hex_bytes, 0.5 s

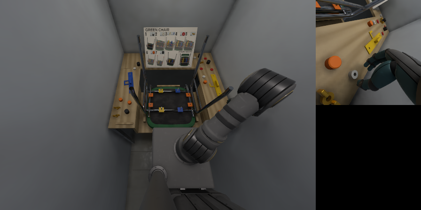R 504 650 333, 24 97 0, -6 1 100, 34, tips 12 16 104, 20 62 105, 5 62 106. Base. Head 0 62. Camera 842, 0 88 47, 100 0 0

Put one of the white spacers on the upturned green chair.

85381D920800800800945800800800800800800800800800800800800800800
